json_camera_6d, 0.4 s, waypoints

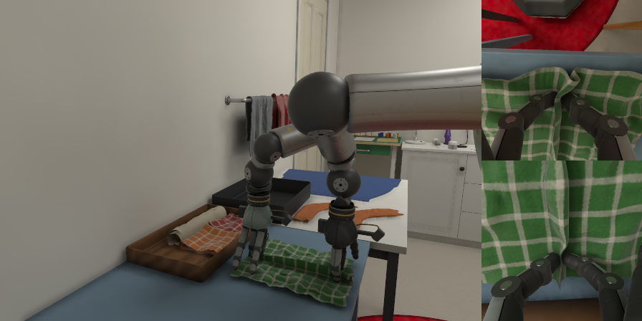R 49 259 926, 0 98 19, -44 17 -88, 0, tips 0 -10 145, 23 92 138, 0 7 147, -23 95 135. L 239 277 821, 0 98 19, -48 17 -86, 0, tips 0 8 146, 23 -100 131, 0 -9 147, -23 -101 131. Camera 448, 0 -98 -19
{"right": {"position": [0.049, 0.259, 0.926], "rotation": [0.897, 0.082, -0.434, -0.442, 0.174, -0.880], "gripper": 0.000, "thumb": [0.000, -0.010, 0.145], "index": [0.023, 0.092, 0.138], "middle": [0.000, 0.007, 0.147], "ring": [-0.023, 0.095, 0.135]}, "left": {"position": [0.239, 0.277, 0.821], "rotation": [0.877, 0.090, -0.472, -0.481, 0.166, -0.861], "gripper": 0.000, "thumb": [0.000, 0.008, 0.146], "index": [0.023, -0.100, 0.131], "middle": [0.000, -0.009, 0.147], "ring": [-0.023, -0.101, 0.131]}}

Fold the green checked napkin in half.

{"right": {"position": [0.048, 0.219, 0.918], "rotation": [0.897, 0.077, -0.435, -0.441, 0.127, -0.888], "gripper": 0.000, "thumb": [0.000, 0.003, 0.139], "index": [0.023, 0.090, 0.140], "middle": [0.000, -0.012, 0.138], "ring": [-0.023, 0.088, 0.140]}, "left": {"position": [0.239, 0.237, 0.814], "rotation": [0.899, 0.082, -0.430, -0.437, 0.216, -0.873], "gripper": 0.000, "thumb": [0.000, -0.006, 0.139], "index": [0.023, -0.090, 0.139], "middle": [0.000, 0.012, 0.138], "ring": [-0.023, -0.090, 0.139]}}
